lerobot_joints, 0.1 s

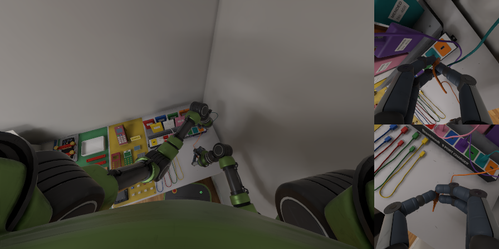R joints -15 -22 110 42 -93 30, 337 -36 103, 40 41 -82, 86 -49 17, 1, tips 0 -10 129, 12 7 130, -12 10 131. L joints -32 18 79 25 -87 92, 528 -69 132, 25 14 -96, -43 -87 -24, 0, tips 0 5 143, 12 -9 147, -12 5 142. Torso joints 816. Base. Head 3 62. Camera 97 1 953, 47 2 -88, 5 -100 0
{"right_j1.pos": -14.8, "right_j2.pos": -22.2, "right_j3.pos": 110.5, "right_j4.pos": 42.0, "right_j5.pos": -93.0, "right_j6.pos": 29.6, "right_grip.pos": 1, "right_thumb_x.pos": 0.0, "right_thumb_y.pos": -9.6, "right_thumb_z.pos": 129.2, "right_index_x.pos": 11.5, "right_index_y.pos": 6.5, "right_index_z.pos": 129.6, "right_middle_x.pos": -11.5, "right_middle_y.pos": 10.2, "right_middle_z.pos": 131.1, "left_j1.pos": -31.6, "left_j2.pos": 17.8, "left_j3.pos": 78.8, "left_j4.pos": 25.5, "left_j5.pos": -86.6, "left_j6.pos": 91.7, "left_grip.pos": 0, "left_thumb_x.pos": 0.0, "left_thumb_y.pos": 5.2, "left_thumb_z.pos": 143.0, "left_index_x.pos": 11.5, "left_index_y.pos": -8.9, "left_index_z.pos": 147.0, "left_middle_x.pos": -11.5, "left_middle_y.pos": 4.6, "left_middle_z.pos": 142.1, "t1.pos": 815.8, "forward.pos": 0.0, "left.pos": 0.0, "turn_left.pos": 0.0, "pan.pos": 2.8, "tilt.pos": 61.9}

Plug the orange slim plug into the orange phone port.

{"right_j1.pos": -14.8, "right_j2.pos": -22.3, "right_j3.pos": 110.6, "right_j4.pos": 42.0, "right_j5.pos": -93.0, "right_j6.pos": 29.6, "right_grip.pos": 0, "right_thumb_x.pos": 0.0, "right_thumb_y.pos": -7.0, "right_thumb_z.pos": 127.8, "right_index_x.pos": 11.5, "right_index_y.pos": 6.6, "right_index_z.pos": 129.4, "right_middle_x.pos": -11.5, "right_middle_y.pos": 5.6, "right_middle_z.pos": 128.6, "left_j1.pos": -29.4, "left_j2.pos": 22.6, "left_j3.pos": 66.4, "left_j4.pos": 29.5, "left_j5.pos": -82.6, "left_j6.pos": 87.9, "left_grip.pos": 0, "left_thumb_x.pos": 0.0, "left_thumb_y.pos": -27.0, "left_thumb_z.pos": 119.0, "left_index_x.pos": 11.5, "left_index_y.pos": 24.2, "left_index_z.pos": 127.7, "left_middle_x.pos": -11.5, "left_middle_y.pos": 23.1, "left_middle_z.pos": 129.1, "t1.pos": 815.9, "forward.pos": 0.0, "left.pos": 0.0, "turn_left.pos": 0.0, "pan.pos": 2.7, "tilt.pos": 61.8}
